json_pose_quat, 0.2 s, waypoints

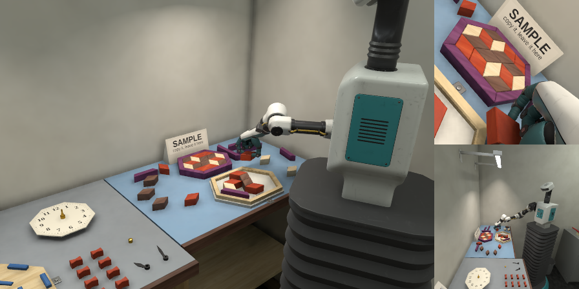R 413 -444 75, 0 -1 -100, 98 -20 0, 19, tips 17 23 107, 17 69 108, 7 44 63, -10 41 57, -22 41 51. Base. Camera 11 919 730, 34 -85 -39, -93 -38 2
{"arm": {"position": [0.413, -0.444, 0.075], "rotation": [0.005, 0.776, 0.631, -0.003], "gripper": 0.019, "thumb": [0.017, 0.023, 0.107], "index": [0.017, 0.069, 0.108], "middle": [0.007, 0.044, 0.063], "ring": [-0.010, 0.041, 0.057], "little": [-0.022, 0.041, 0.051]}, "base": [0.000, 0.000, 0.000]}

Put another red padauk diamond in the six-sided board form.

{"arm": {"position": [0.376, -0.394, 0.070], "rotation": [0.004, 0.823, 0.568, -0.003], "gripper": 0.004, "thumb": [0.017, 0.028, 0.105], "index": [0.018, 0.062, 0.105], "middle": [0.007, 0.045, 0.063], "ring": [-0.011, 0.042, 0.056], "little": [-0.022, 0.042, 0.051]}}
